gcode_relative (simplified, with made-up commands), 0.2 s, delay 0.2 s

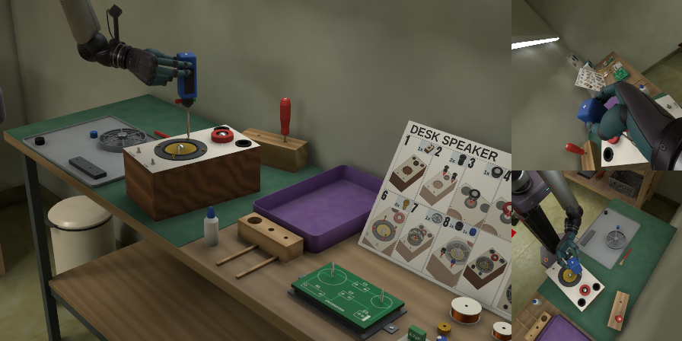R 557 -182 330, 88 -43 -21, -44 -90 -3, 36, tips 15 21 124, 24 72 126, 7 72 125, -9 41 58, -20 39 54. Base. Camera -424 -1495 821, 62 66 -43, 73 -68 1

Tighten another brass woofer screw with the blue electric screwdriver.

G91 G1 X0.0 Y0.0 Z0.0 A0.0 B0.0 C0.0 S20.6
